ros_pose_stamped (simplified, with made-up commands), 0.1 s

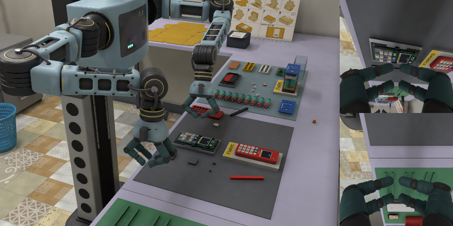R 372 -419 927, 0 -12 -99, 100 0 0, 7, tips 19 -12 110, 19 12 109, -19 12 109, -19 -12 109. L 391 -76 885, 9 -42 -90, 98 19 1, 9, tips 19 12 110, 19 -13 110, -19 -12 109, -19 12 109. Base. Camera 713 -1099 1492, -34 81 -48, 92 39 0
right_pose: {position: {x: 0.3720, y: -0.4189, z: 0.9269}, orientation: {x: 0.705, y: 0.706, z: -0.045, w: 0.042}}
right_gripper: {position: 0.0075}
right_thumb: {thumb_x: 0.0186, thumb_y: -0.0120, thumb_z: 0.1095}
right_index: {index_x: 0.0186, index_y: 0.0117, index_z: 0.1092}
right_middle: {middle_x: -0.0186, middle_y: 0.0116, middle_z: 0.1086}
right_ring: {ring_x: -0.0186, ring_y: -0.0121, ring_z: 0.1092}
left_pose: {position: {x: 0.3911, y: -0.0758, z: 0.8854}, orientation: {x: 0.623, y: 0.750, z: -0.137, w: 0.174}}
left_gripper: {position: 0.0089}
left_thumb: {thumb_x: 0.0186, thumb_y: 0.0124, thumb_z: 0.1095}
left_index: {index_x: 0.0186, index_y: -0.0127, index_z: 0.1097}
left_middle: {middle_x: -0.0186, middle_y: -0.0119, middle_z: 0.1091}
left_ring: {ring_x: -0.0186, ring_y: 0.0118, ring_z: 0.1093}
base: {forward: 0.0000, left: 0.0000, turn_left: 0.000}

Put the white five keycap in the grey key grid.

right_pose: {position: {x: 0.3722, y: -0.4184, z: 0.9273}, orientation: {x: 0.705, y: 0.706, z: -0.046, w: 0.043}}
right_gripper: {position: 0.0079}
right_thumb: {thumb_x: 0.0186, thumb_y: -0.0128, thumb_z: 0.1093}
right_index: {index_x: 0.0186, index_y: 0.0118, index_z: 0.1091}
right_middle: {middle_x: -0.0186, middle_y: 0.0111, middle_z: 0.1084}
right_ring: {ring_x: -0.0186, ring_y: -0.0116, ring_z: 0.1090}
left_pose: {position: {x: 0.4200, y: 0.0019, z: 0.8886}, orientation: {x: 0.504, y: 0.841, z: -0.097, w: 0.170}}
left_gripper: {position: 0.0093}
left_thumb: {thumb_x: 0.0186, thumb_y: 0.0118, thumb_z: 0.1095}
left_middle: {middle_x: -0.0186, middle_y: -0.0117, middle_z: 0.1090}
left_ring: {ring_x: -0.0186, ring_y: 0.0120, ring_z: 0.1092}
